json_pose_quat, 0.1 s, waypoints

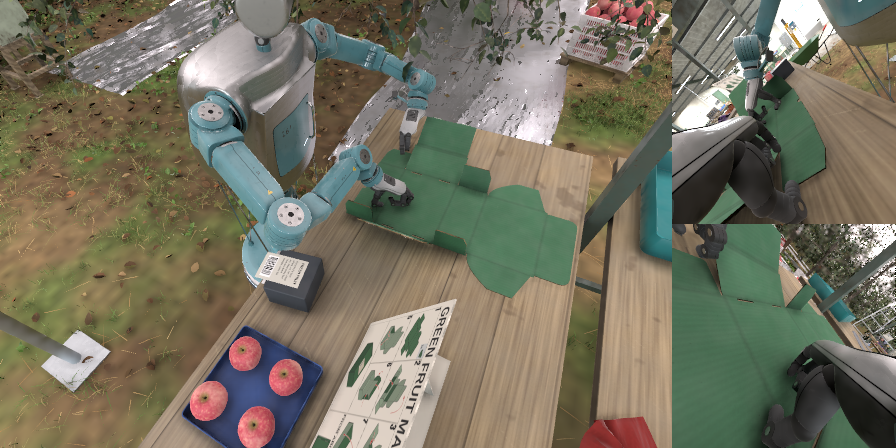R 488 -32 -1, 2 -5 -100, 92 40 0, 30, tips 15 16 107, 16 79 107, 6 44 74. L 443 206 21, 3 -17 -98, -14 98 -18, 30, tips 16 -16 107, 16 -78 108, 6 -44 74. Base. Camera 698 -720 810, -32 54 -78, 89 44 -6
{"right": {"position": [0.488, -0.032, -0.001], "rotation": [0.022, 0.549, 0.835, -0.013], "gripper": 0.030, "thumb": [0.015, 0.016, 0.107], "index": [0.016, 0.079, 0.107], "middle": [0.006, 0.044, 0.074]}, "left": {"position": [0.443, 0.206, 0.021], "rotation": [0.010, -0.069, 0.994, -0.088], "gripper": 0.030, "thumb": [0.016, -0.016, 0.107], "index": [0.016, -0.078, 0.108], "middle": [0.006, -0.044, 0.074]}, "base": [0.000, 0.000, 0.000]}

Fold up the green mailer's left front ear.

{"right": {"position": [0.488, -0.034, -0.014], "rotation": [0.022, 0.551, 0.834, -0.014], "gripper": 0.031, "thumb": [0.019, 0.015, 0.108], "index": [0.016, 0.079, 0.109], "middle": [0.006, 0.043, 0.074]}, "left": {"position": [0.445, 0.201, 0.005], "rotation": [0.009, -0.069, 0.994, -0.087], "index": [0.016, -0.079, 0.108]}}
